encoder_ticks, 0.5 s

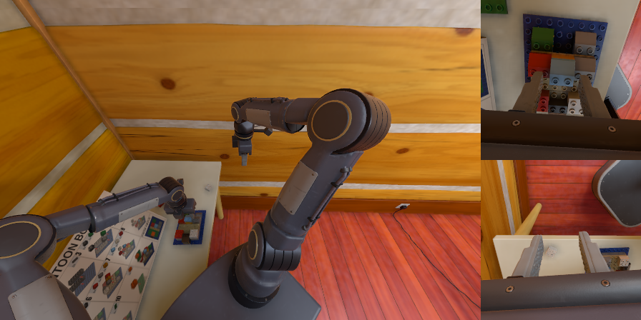R joints 40 3 22 104 -22 68 -61, 362 -380 1034, 0 0 -100, -78 63 0, 43. L joints -11 68 38 92 -64 62 -140, 415 -84 830, 1 -1 -100, -66 -75 0, 43. Torso joints 511. Base. Camera 31 -56 1524, 50 -46 -73, -68 -74 0
2499,2086,2302,3232,1799,2823,1351,43,1926,2821,2484,3097,1319,2748,457,43,511,0,0,2048

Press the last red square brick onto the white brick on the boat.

2499,2087,2302,3233,1798,2821,1351,43,1963,2841,2462,2914,1375,2807,524,51,511,0,0,2048
